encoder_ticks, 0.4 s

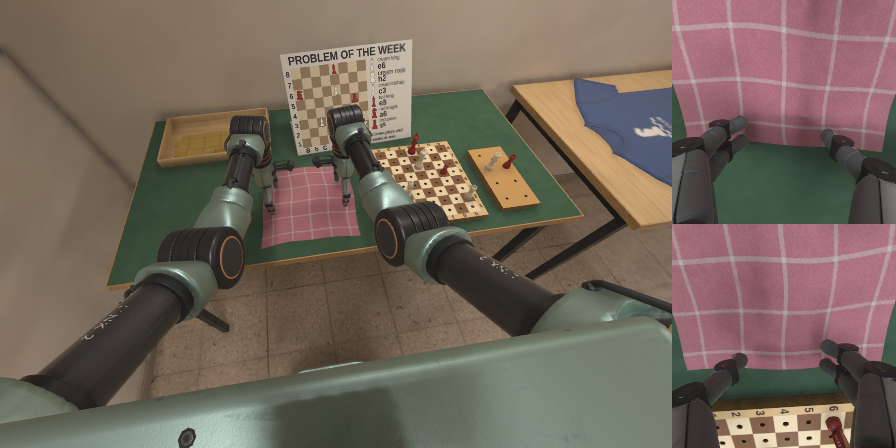R joints 49 -13 44 -9 -93 10, 643 -109 42, 0 0 -100, 100 -1 0, 80, tips 0 -49 145, 12 48 147, -12 47 147. L joints 50 -14 42 -9 -92 9, 644 103 40, 1 0 -100, -100 1 -1, 80, tips 0 49 146, 12 -48 146, -12 -48 147. Torso joints 702. Base. Head -9 57. Camera 125 -11 670, 53 -8 -84, -15 -99 0
2607,1899,2544,1950,990,2161,80,0,-49,145,12,48,147,-12,47,147,2614,1894,2527,1949,1001,2156,80,0,49,146,12,-48,146,-12,-48,147,702,0,0,2048,1951,2699

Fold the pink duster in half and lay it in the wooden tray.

2607,1902,2501,1953,1036,2166,80,0,-50,145,12,48,147,-12,48,147,2624,1898,2468,1951,1049,2161,80,0,49,146,12,-48,146,-12,-48,147,702,0,0,2048,1951,2699
